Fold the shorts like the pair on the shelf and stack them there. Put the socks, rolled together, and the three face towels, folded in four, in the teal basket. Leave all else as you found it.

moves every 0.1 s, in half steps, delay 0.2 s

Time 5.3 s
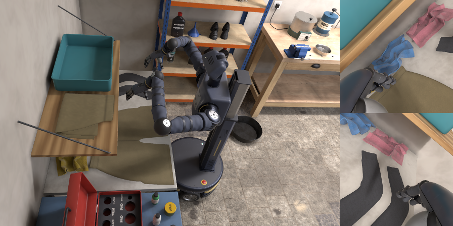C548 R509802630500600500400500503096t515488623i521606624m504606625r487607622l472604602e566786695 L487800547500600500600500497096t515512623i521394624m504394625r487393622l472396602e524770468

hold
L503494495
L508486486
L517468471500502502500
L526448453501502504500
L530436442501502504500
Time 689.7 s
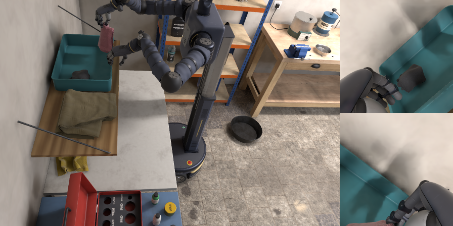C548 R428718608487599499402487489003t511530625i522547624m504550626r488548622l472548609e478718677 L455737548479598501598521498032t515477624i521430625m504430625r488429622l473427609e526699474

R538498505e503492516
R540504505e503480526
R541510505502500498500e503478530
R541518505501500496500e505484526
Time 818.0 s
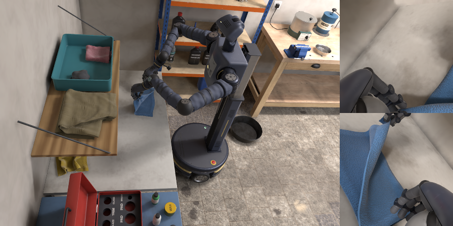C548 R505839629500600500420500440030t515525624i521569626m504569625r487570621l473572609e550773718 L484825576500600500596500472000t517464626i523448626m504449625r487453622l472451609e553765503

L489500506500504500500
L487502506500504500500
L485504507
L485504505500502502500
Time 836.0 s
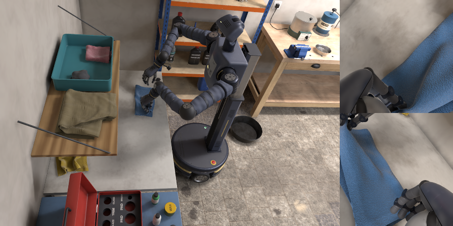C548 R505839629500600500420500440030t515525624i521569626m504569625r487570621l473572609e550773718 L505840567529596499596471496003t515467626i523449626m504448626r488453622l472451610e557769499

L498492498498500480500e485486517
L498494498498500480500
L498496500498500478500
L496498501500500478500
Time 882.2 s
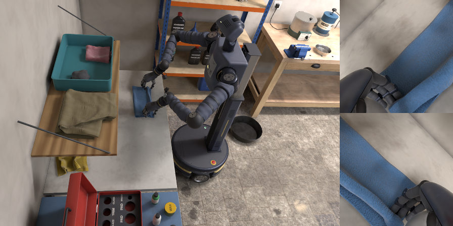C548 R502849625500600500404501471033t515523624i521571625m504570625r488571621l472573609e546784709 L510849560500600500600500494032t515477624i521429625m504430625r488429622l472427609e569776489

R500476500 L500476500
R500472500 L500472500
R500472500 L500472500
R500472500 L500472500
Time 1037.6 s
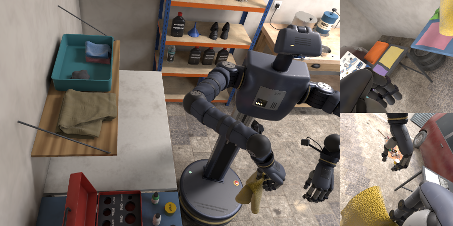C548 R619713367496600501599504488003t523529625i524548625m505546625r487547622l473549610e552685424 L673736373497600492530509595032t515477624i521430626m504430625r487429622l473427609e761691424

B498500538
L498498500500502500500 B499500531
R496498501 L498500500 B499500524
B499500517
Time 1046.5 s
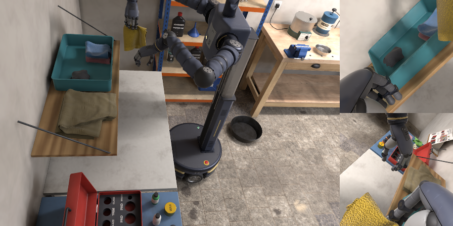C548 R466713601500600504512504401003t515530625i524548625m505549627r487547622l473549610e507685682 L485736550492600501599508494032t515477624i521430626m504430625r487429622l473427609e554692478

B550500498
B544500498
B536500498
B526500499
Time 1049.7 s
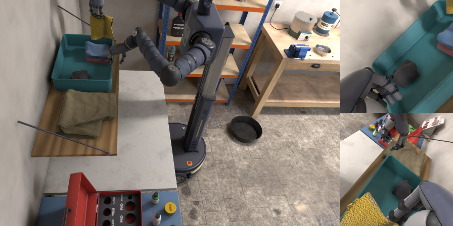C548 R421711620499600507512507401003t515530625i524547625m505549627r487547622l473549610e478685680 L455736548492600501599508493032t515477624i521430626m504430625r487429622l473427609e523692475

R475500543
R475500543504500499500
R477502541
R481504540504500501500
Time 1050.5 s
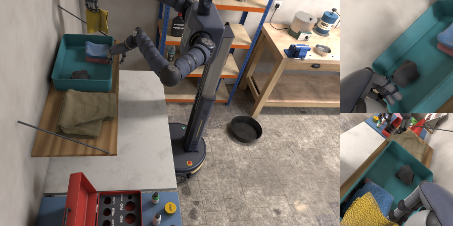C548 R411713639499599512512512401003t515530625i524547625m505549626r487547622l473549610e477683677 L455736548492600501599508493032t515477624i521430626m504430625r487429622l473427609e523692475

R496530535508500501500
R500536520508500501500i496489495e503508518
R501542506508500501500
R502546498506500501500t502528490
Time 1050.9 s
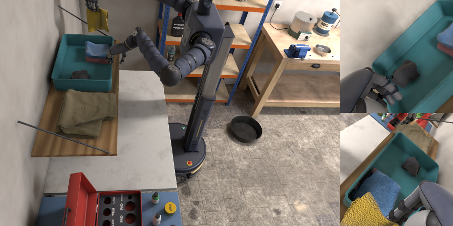C548 R410719646498598518512518402003t515530625i524547625m505549626r487547622l473549610e478685680 L455736548492600501599508493032t515477624i521430626m504430625r487429622l473427609e523692475

R501548492507500503500
R501550494509500503500
R501548492511500502500
R502546489513500502500
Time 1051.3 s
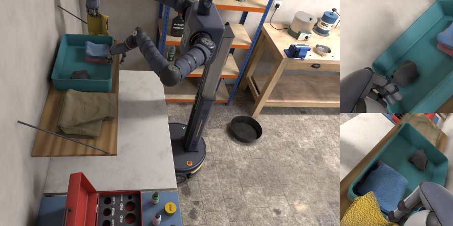C548 R411729646497597523511523403003t515530625i525546624m505549626r487547622l473549610e478690683 L455736548492600501599508493032t515477624i521430626m504430625r487429622l473427609e523692475

R502534489510500500500
R501520494506500501500
R501508496
R502502500
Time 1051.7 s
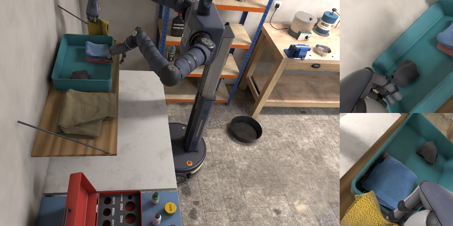C548 R411737644496595530511531405003t515530625i525546624m505549626r487547622l473549610e477692682 L455736548492600501599508493032t515477624i521430626m504430625r487429622l473427609e523692475

hold
hold
hold
hold
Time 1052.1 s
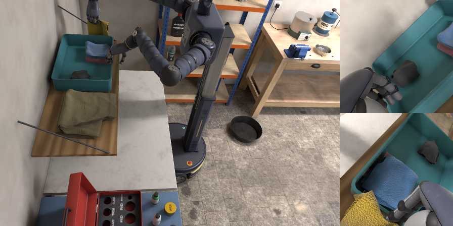C548 R411737644496595530511531405003t515530625i525546624m505549626r487547622l473549610e478693682 L455736548492600501599508493032t515477624i521430626m504430625r487429622l473427609e523692475

hold
hold
R500502498504500499500
R501504492506500499500
R501508484510500500500
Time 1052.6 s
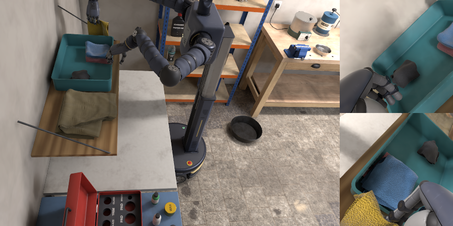C548 R411737644496595530511531405003t515530625i525546624m505549626r487547622l473549610e477693682 L455736548492600501599508493032t515477624i521430626m504430625r487429622l473427609e523692475

R502510475514500501500
R501514473519500503500
R501514473519500503500e495490472
R502516475519500503500
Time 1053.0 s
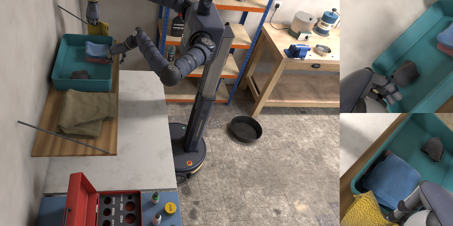C548 R411739641496592539511539409003t515530625i525546624m505549626r487547622l473549610e476692677 L455736548492600501599508493032t515477624i521430626m504430625r487429622l473427609e523692475

R504518475521500502500
R504520477521500502500
R502520477521500502500
R502518477521500502500
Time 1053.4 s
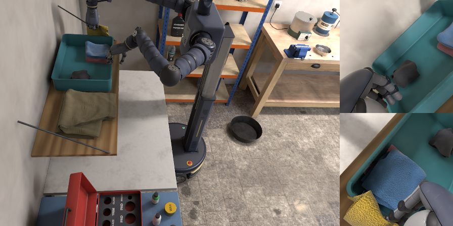C548 R411743635494584554510554416002t515530625i524545624m505548626r487547622l473549610e475691670 L455736548492600501599508493032t515477624i521430626m504430625r487429622l473427609e523691475

R504518477519500503500
R506516477517500503500
R504514475516500501500
R504514475516498501500
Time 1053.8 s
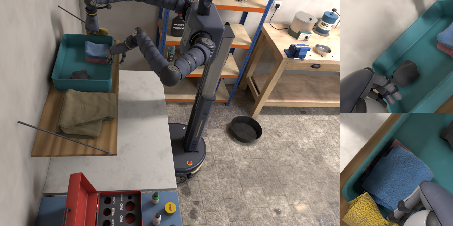C548 R412746632493577564509564424002t515530625i524545624m505548626r487547622l473549610e474692663 L455736548492600501599508493032t515477624i521430626m504430625r487429622l473427609e523691475

R503514473514498501500
R503512473514500501500
R503510473513500502500
R504506479509500503500
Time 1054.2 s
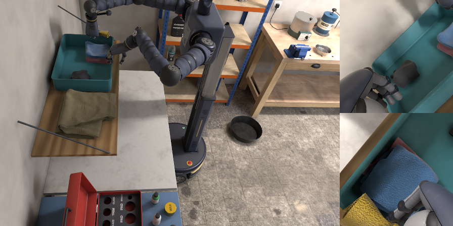C548 R412749627492569572509572432001t515530625i524545624m505548626r487547622l473549610e473694653 L455736548492600501599508493032t515477624i521430626m504430625r487429622l473427609e523691475

R502502489506500501500
R501502496
hold
R500500500
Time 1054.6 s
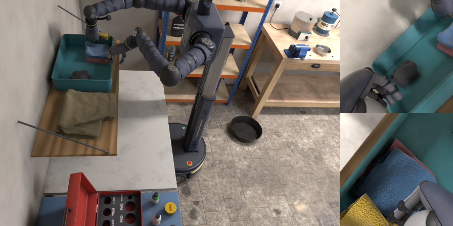C548 R413750623492564576508577437001t515530625i524545624m505548626r487547622l473549610e473695648 L455736548492600501599508493032t515477624i521430626m504430625r487429622l473427609e523691475

hold
hold
hold
hold
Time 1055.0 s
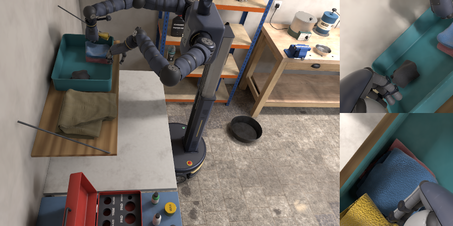C548 R413750623492564576508577436001t515530625i524545624m505548626r487547622l473549610e473695648 L455736548492600501599508493032t515477624i521430626m504430625r487429622l473427609e523691475

hold
hold
hold
hold
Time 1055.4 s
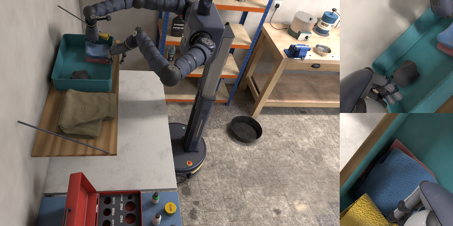C548 R413750623491564576508577436001t515530625i524545624m505548626r487547622l473549610e473695648 L455736548492600501599508493032t515477624i521430626m504430625r487429622l473427609e523691475

hold
hold
hold
hold
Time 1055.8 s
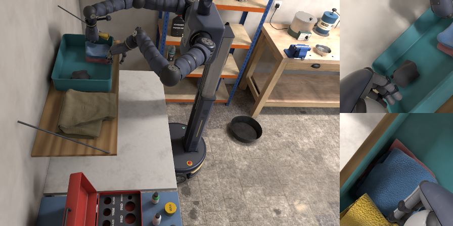C548 R413750623491564576508577436001t515530625i524545624m505548626r487547622l473549610e473695648 L455736548492600501599508493032t515477624i521430626m504430625r487429622l473427609e523691475

hold
R502500498
R501500494
R502500487
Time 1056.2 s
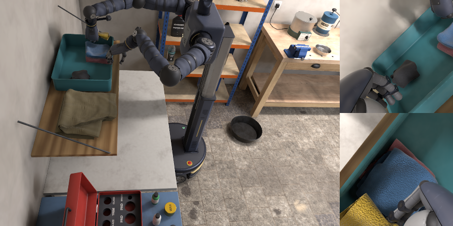C548 R413750623492564576508577436001t515530625i524545624m505548626r487547622l473549610e473695648 L455736548492600501599508493032t515477624i521430626m504430625r487429622l473427609e523691475

R503502481
R504502479500500502500
R504502479
R502502479
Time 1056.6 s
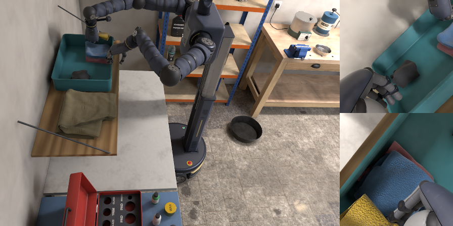C548 R413750620491564576508577436001t515530625i524545624m505548626r487547622l473549610e474695645 L455736548492600501599508493032t515477624i521430626m504430625r487429622l473427609e523691475

R503504481
R503504481
R502504479
R502504479
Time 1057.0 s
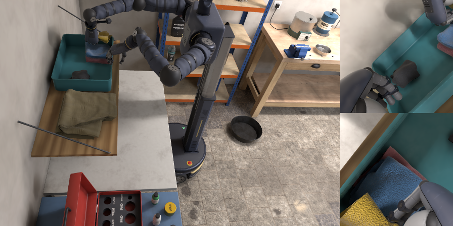C548 R414751615491564576507577436001t515530625i524545624m505548626r487547622l473549610e474696641 L455736548492600501599508493032t515477624i521430626m504430625r487429622l473427609e523691475

R503504481498500500500
R503504483
R503506481498500500500
R503508481496498499500
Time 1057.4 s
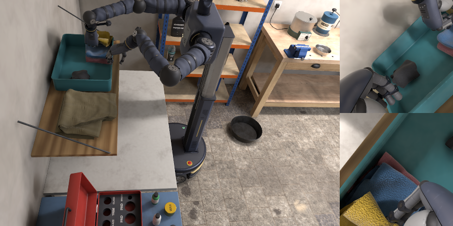C548 R414752612491565576507576436001t515530625i524545624m505547625r487547622l473549610e475697637 L455736548492600501599508493032t515477624i521430626m504430625r487429622l473427609e523691475

R503508483494500499500
R503506481494500499500
R501506484494500499500
R501508484
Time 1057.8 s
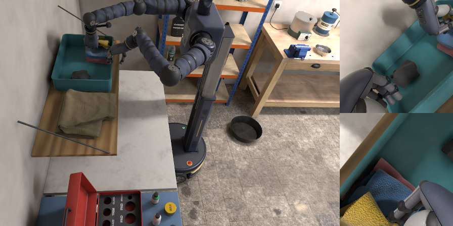C548 R415754607491567574507574433001t515530625i524545624m505547625r487547622l473549610e476698634 L455736548492600501599508493032t515477624i521430626m504430625r487429622l473427609e523691475

R503508483496500501500
R503508481494500499500
R503508483494500499500
R503508481494500499500
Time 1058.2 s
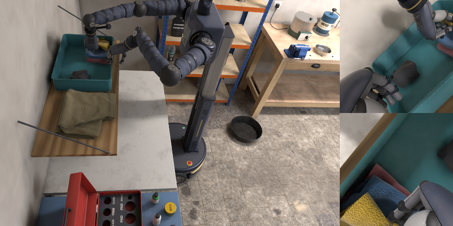C548 R415756604491570571508572431001t515530625i524545624m505547625r487547622l473549610e477700631 L455736548492600501599508493032t515477624i521430626m504430625r487429622l473427609e523691475

R503508483
R503510483496500499500
R501508484494500499500
R501506486
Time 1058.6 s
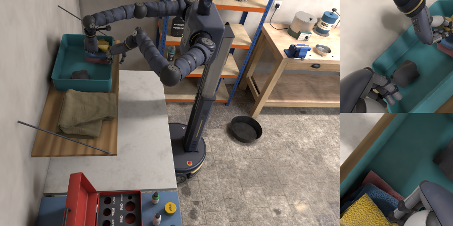C548 R416758600492572569508569428001t515530625i524545624m505548626r487547622l473549610e478701627 L455736548492600501599508493032t515477624i521430626m504430625r487429622l473427609e523691475

R501504492
hold
hold
R502500500498498500500
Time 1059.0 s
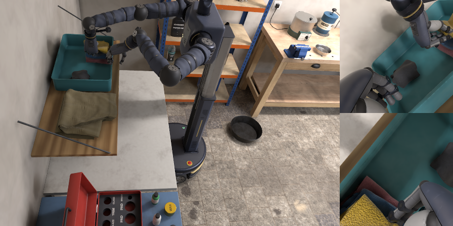C548 R416759597493574567508567426001t515531625i525545624m505548626r487547622l473549610e479702625 L455736548492600501599508493032t515477624i521430626m504430625r487429622l473427609e523691475

hold
R500498502500500500500
hold
hold
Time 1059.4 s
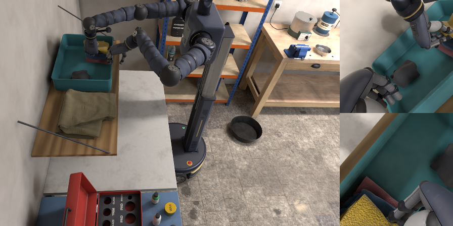C548 R416759597492575566509567426001t515531625i525545624m505548626r487547622l473549610e479702626 L455736548492600501599508493032t515477624i521430626m504430625r487429622l473427609e523691475

R500500500
hold
R500500500
R501502496498500500500
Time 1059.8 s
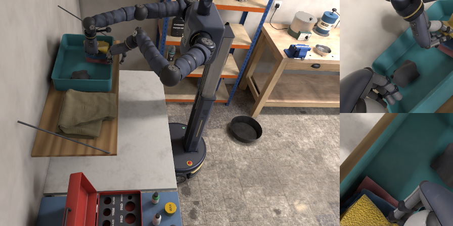C548 R416759597492574566509567426001t515531625i525545624m505548626r487547622l473549610e479702626 L455736548492600501599508493032t515477624i521430626m504430625r487429622l473427609e523691475

R503504491496500501500
R502504489496500499500
R502504489496500499500
R504506489496500499500
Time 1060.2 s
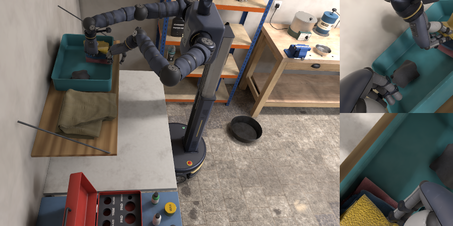C548 R416760596492575565509566425001t515531625i525545624m505548626r487547622l473549610e479702625 L455736548492600501599508493032t515477624i521430626m504430625r487429622l473427609e523691475

R503508491494500501500
R503510493494500501500
R501508496496500499500
R502504498
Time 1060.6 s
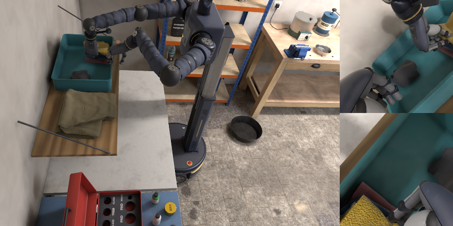C548 R416761594492578562509563423001t515531625i525545624m505548626r487547622l473549610e478703627 L455736548492600501599508493032t515477624i521430626m504430625r487429622l473427609e523691475

R502502498498500500500
hold
hold
hold
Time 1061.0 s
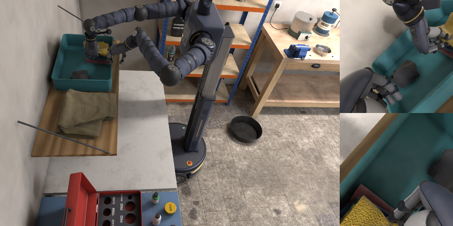C548 R417762593493579561509562422001t515531625i525545624m505548626r487547622l473549610e478703628 L455736548492600501599508493032t515477624i521430626m504430625r487429622l473427609e523691475

R500498502t502524492i495493497m499495497r500501500l499502500
R500496502t501513496i497502500m499505499r500509501l497509501
R499494504t501500499i498515502m499515501r500516501l499516500
R499496506t501495499i500519501m500518500r500518500l500519500
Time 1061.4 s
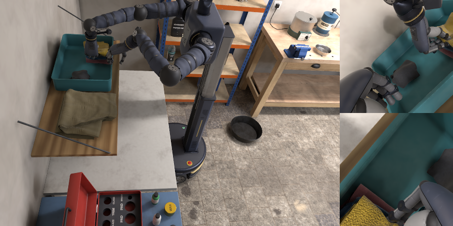C548 R417762594492579561509562422002t514531625i522547624m504548626r487548622l472550610e478703628 L455736548492600501599508493032t515477624i521430626m504430625r487429622l473427609e523691475

R499496506t501492500i499519500m501516499l501513499
R499496506i499514498m500508499r500507499l501507499
R501496506t500497500i499505499m500503500
R501496506i500500499
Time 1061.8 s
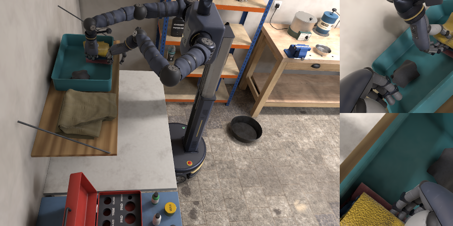C548 R416761595492579561509561422025t515527624i521566626m504567625r487566622l472569609e477702630 L455736548492600501599508493032t515477624i521430626m504430625r487429622l473427609e523691475

R501496504t500501500i500498501
R499496504
Rt500504499i500501500m500499499r500496500l500496500
Rt501509498i500498499m500497499r500495500
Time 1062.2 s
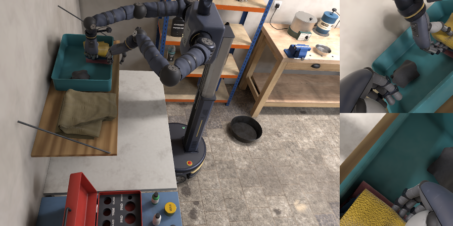C548 R416760595492579561509561422028t515525624i521569625m504568625r487568621l472570609e477702632 L455736548492600501599508493032t515477624i521430626m504430625r487429622l473427609e523691475

Rl500496500
hold
Rt500501500
Rt499498501i500501501
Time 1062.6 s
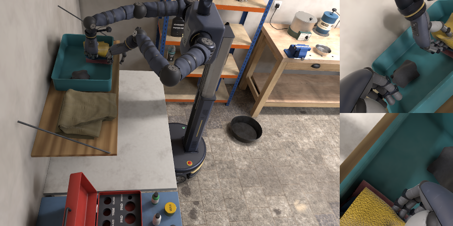C548 R416760596493579561509561422018t516533623i521567625m504566624r487564621l472566609e477702632 L455736548492600501599508493032t515477624i521430626m504430625r487429622l473427609e523691475

R502500500t499497501
R502500498m500500501r500499500l501499500
R503500493498500498500l501498500
R503498483494500499500
R504498477489500498500m500499500r500499500l500499500
